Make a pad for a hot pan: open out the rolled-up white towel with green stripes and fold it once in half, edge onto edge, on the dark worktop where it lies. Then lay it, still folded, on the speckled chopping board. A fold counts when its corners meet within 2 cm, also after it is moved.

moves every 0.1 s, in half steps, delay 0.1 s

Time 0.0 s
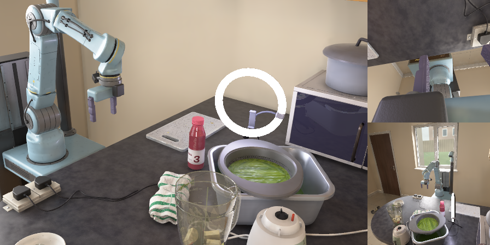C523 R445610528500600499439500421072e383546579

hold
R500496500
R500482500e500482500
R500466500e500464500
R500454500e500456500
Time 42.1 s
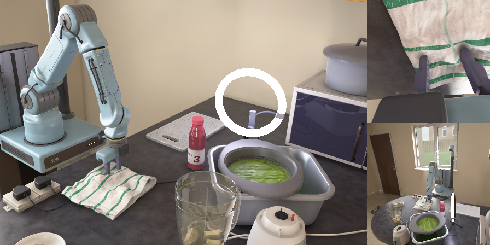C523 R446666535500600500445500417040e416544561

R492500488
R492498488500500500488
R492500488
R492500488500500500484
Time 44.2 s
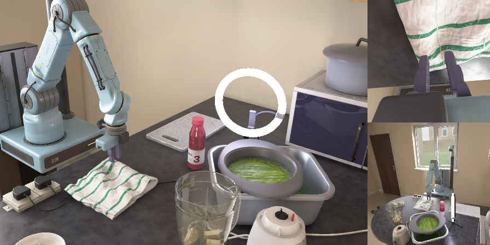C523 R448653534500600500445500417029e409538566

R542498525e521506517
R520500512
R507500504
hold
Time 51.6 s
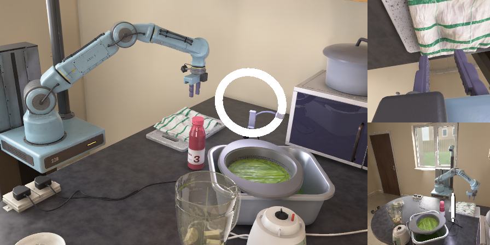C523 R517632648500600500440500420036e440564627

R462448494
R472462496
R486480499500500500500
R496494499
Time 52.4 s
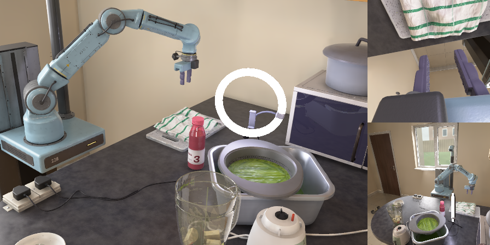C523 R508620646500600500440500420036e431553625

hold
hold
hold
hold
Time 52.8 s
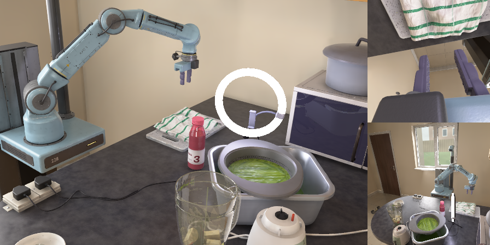C523 R508620646500600500440500420036e431553625

done
